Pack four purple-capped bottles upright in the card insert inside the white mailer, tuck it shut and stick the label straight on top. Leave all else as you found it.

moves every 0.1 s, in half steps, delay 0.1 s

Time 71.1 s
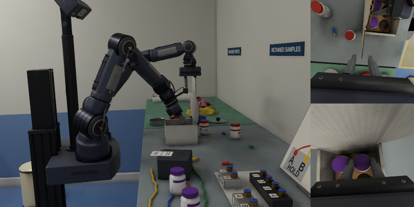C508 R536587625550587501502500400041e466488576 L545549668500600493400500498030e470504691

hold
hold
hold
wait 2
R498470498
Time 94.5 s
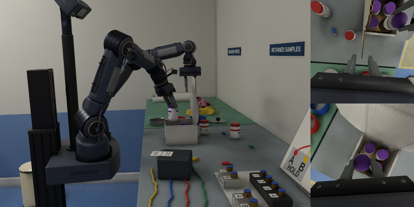C508 R520566640538590523552500415041e465487560 L545549668500600493400500498030e470504691

R498578500
R496566500
R496554498
R498550498
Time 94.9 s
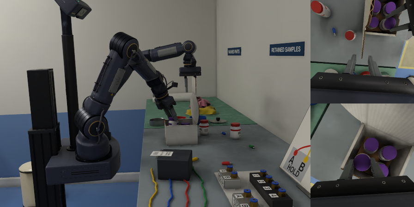C508 R520581640538590523552500415041e470489565 L545549668500600493400500498030e470504691

R498540498500500500510
R498518500500500500507
hold
hold
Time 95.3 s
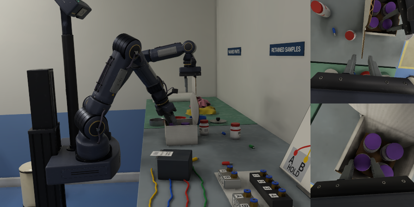C508 R520587640538590523552500415042e472490568 L545549668500600493400500498030e470504691

hold
hold
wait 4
R500498496
hold
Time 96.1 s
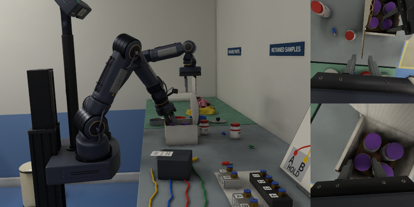C508 R520588640538590523552500415048e472490568 L545549668500600493400500498030e470504691

hold
hold
R498470500
R500438496500498500482
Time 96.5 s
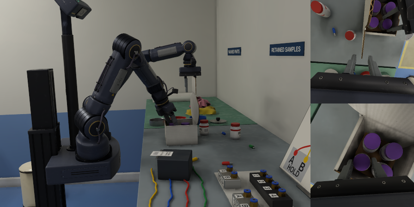C508 R520588640538590523552500415048e472490568 L545549668500600493400500498030e470504691

R506422483500488500500
R514424466498476502500
R520436451496466502500
R524448445494460503500
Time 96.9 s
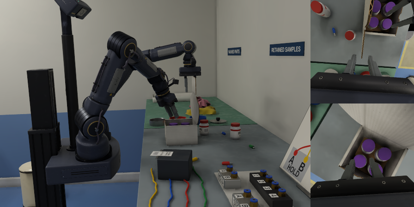C508 R522574637535590525559500419030e468488559 L545549668500600493400500498030e470504691

R522454443494460503500
R519452441494460503500
R519448435494458503500
R519448435494458503500
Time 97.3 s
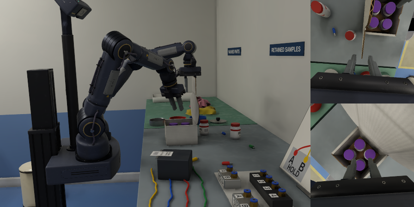C508 R526563625525592530579499439030e464489548 L545549668500600493400500498030e470504691

R521448435494458503500
R523450435494458501500
R529456438494460501500
R535462441494460503500
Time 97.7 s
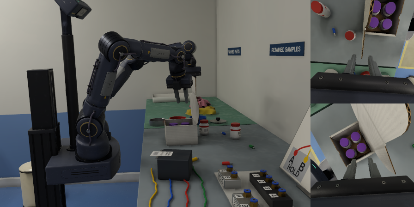C508 R531553611514593533593498465030e463490542 L545549667500600493400500498030e470504691

R550470448494458503500
R561484457496460502500
R553504470496470502500
R538516479496480500500
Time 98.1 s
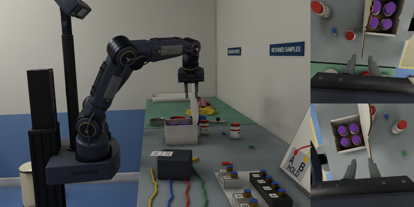C508 R541547600503595532600499493030e472495541 L545549667500600493400500498030e470504691

R519514490498490500500
hold
hold
R496498500500500498500
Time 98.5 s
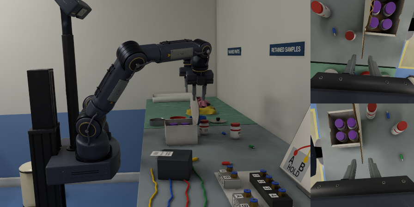C508 R547549597499595531600501502030e478499542 L545549667500600493400500498030e470504691

hold
hold
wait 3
R498498502
hold
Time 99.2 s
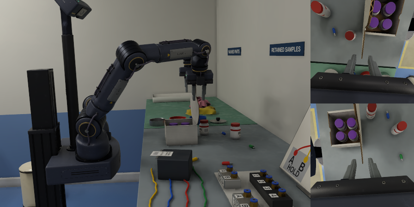C508 R546549597500595531600500502030e478499541 L545549667500600493400500498030e470504691

hold
hold
R496518500 L496518500
R494538501 L496538498e500508516
